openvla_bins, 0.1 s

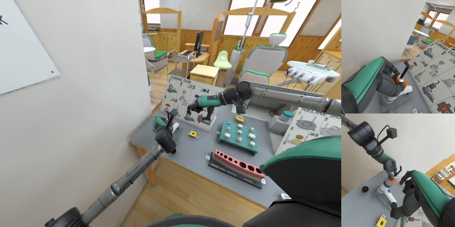R 125 16 553, -30 68 68, -93 -37 -3, 37, tips 15 11 114, 15 83 114, 7 44 74, -10 40 66, -21 39 60. L -14 41 612, 44 -2 90, 84 37 -40, 13, tips 16 -28 124, 15 -67 125, 7 -45 61, -11 -44 55, -23 -43 50. Base. Head -20 40. Camera 610, 0 -76 -65

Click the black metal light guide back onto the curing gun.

128 128 128 128 128 128 99 128 128 128 128 128 128 128 128 128 128 128 128 128 128 128 128 128 128 128 128 128 56 127 128 128 128 129 128 128 128 129 129 130 130 128 130 128 128 128 128 128 128
